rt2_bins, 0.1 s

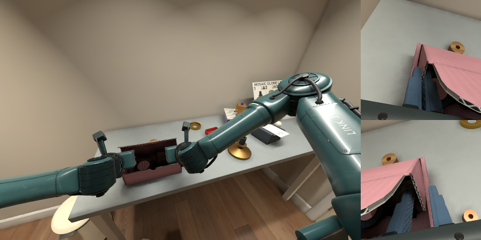R 476 -98 115, 79 2 -62, 3 -100 0, 24. L 479 111 125, 81 2 -59, 3 -100 1, 2. Base. Head -14 31. Camera 116 -22 479, 83 -21 -52, -25 -97 0

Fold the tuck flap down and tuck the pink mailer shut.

0 121 128 133 128 128 128 199 128 128 128 128 128 128 254 128 128 128 128 128
